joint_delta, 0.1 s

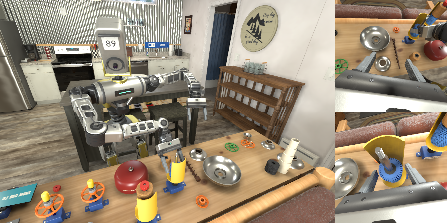R joints 77 6 -93 87 -148 87 95, 546 24 132, 70 -12 -70, -17 -99 0, 76. L joints 43 96 -42 127 -84 43 -3, 421 293 246, 58 -41 -71, -58 -82 0, 81. Torso joints 443. Base. Camera 933 -339 685, -70 56 -45, 62 79 2

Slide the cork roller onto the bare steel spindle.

R502501503536502530516500 L493483497510478498509500
